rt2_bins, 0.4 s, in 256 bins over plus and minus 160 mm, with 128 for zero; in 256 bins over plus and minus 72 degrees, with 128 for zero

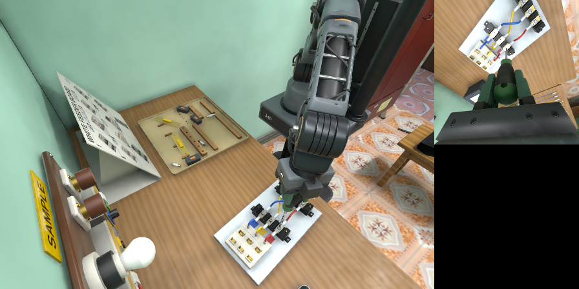R 479 307 1016, -1 -1 -100, -90 43 0, 31. Base. Camera 796 447 1484, -41 -56 -72, -81 58 0

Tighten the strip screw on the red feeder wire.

0 126 128 129 128 128 218 196 128 128 128
